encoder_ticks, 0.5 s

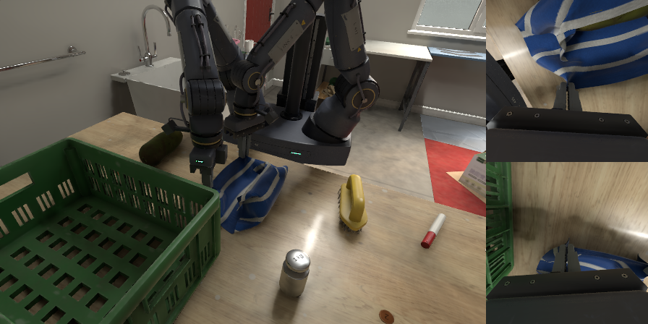R joints -7 43 11 89 -32 58 114, 511 -109 59, 1 0 -100, -98 -19 -1, 3. L joints -65 47 -25 105 5 45 102, 333 -77 58, 0 0 -100, 87 -49 0, 3. Torso joints 535. Base. Camera 974 124 480, -79 -25 -56, -33 94 4
1967,2539,2170,3064,1679,2705,3350,3,1307,2581,1769,3245,2106,2564,3212,3,535,0,0,2048

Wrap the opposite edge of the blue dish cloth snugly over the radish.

1958,2561,2294,2980,1633,2824,2995,5,1411,2447,1848,3277,1969,2639,2818,0,535,0,0,2048
